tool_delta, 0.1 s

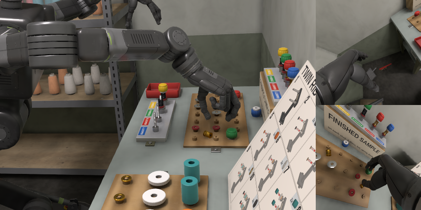R 124 445 966, 3 100 0, 98 -3 -21, 37, tips 15 21 124, 24 72 125, 6 73 125, -10 40 66, -22 39 59. L -79 312 1562, 0 100 0, -99 0 -12, 96, tips 15 12 123, 21 -106 124, 4 -106 125, -13 -107 122, -28 -104 102. Base. Camera 508, -3 39 92, 100 7 0

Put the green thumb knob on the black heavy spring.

R482527506499500501501t499501500i500500500m500500500r500499500l500500500 L500500500 B500500500
